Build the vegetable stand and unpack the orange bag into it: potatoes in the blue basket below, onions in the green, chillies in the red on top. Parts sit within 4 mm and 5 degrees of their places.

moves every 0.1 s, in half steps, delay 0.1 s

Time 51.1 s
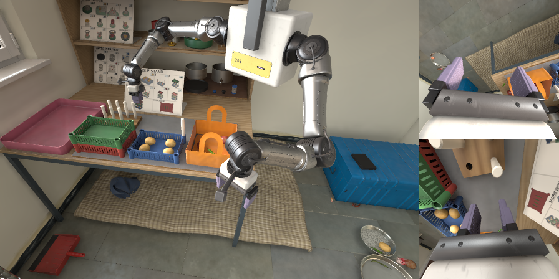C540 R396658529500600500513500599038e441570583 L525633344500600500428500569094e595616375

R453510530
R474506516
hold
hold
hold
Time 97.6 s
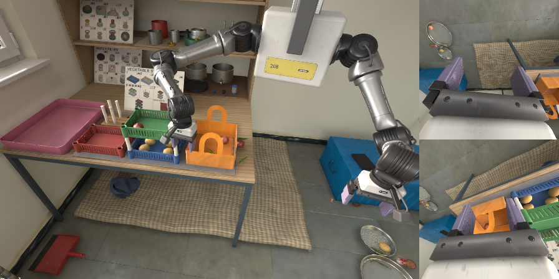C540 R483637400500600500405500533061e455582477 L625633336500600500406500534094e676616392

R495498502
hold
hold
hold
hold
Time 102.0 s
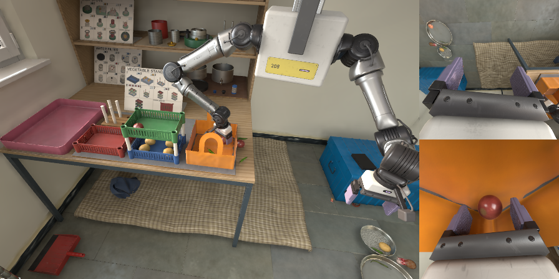C540 R530694481516598514434500575076e462605510 L625633336500600500406500534094e676616393

R504532504
R502516501
hold
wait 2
R500500500500500500490
R500500500500500500490
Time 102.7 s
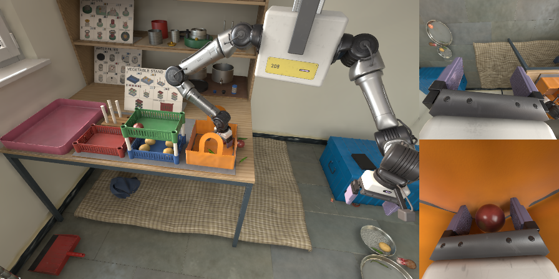C540 R531697482516598514434500575076e464608510 L625633336500600500406500534094e676616393

R500500500500500500490
hold
R500500500500500500490
R500500500500500500473
hold
hold
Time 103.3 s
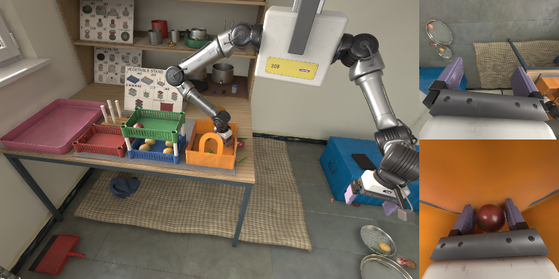C540 R531697482516598513434500575051e464608510 L625633336500600500406500534094e676616393

hold
hold
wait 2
R496478498
R492456494
R480430490
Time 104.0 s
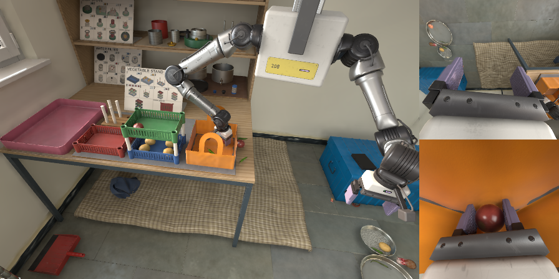C540 R530691481516598513434500575050e462605510 L625633336500600500406500534094e676616393

R468414488
R454408490
R442412491
R436416490
R431416490
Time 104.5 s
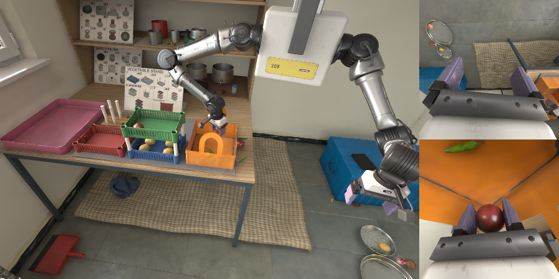C540 R518670478516598513434500575050e454586516 L625633336500600500406500534094e676616393

R428418491
R428420493
R426422492
R424426491
R416434489
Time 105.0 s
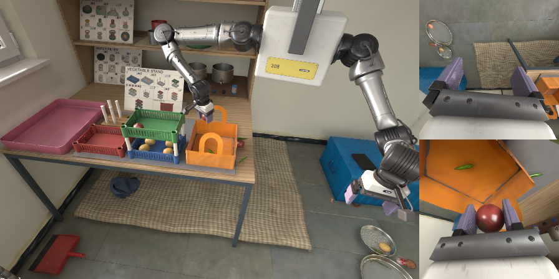C540 R499649476516598513434500575050e452562528 L625633336500600500406500534094e676616393

R410442488
R403456487
R399468487
R395482485
R394492484
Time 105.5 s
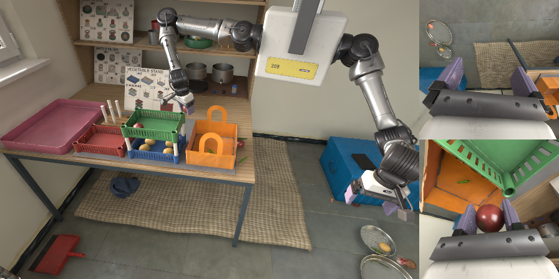C540 R473639473516598513434500575049e455551535 L625633336500600500406500534094e676616393

R394506484
R400518485
R427542490
R458564495
R488576501
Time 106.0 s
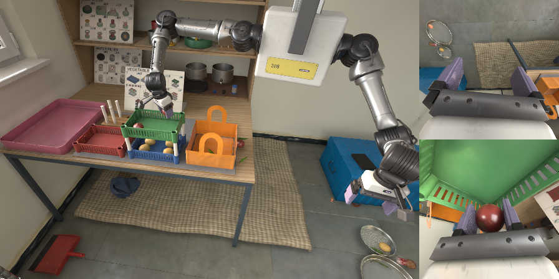C540 R452646470516598513434501575049e453556531 L625633336500600500406500534094e676616393

R502574505
R508558506
R506540505
R505518503
R502506501
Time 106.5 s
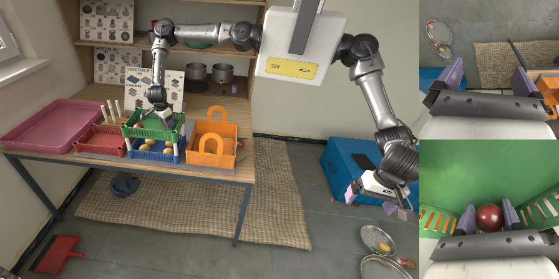C540 R453659471516598513434500575049e452562527 L625633336500600500406500534094e676616393

hold
hold
R500500500500500500514
R500500500500500500512
hold
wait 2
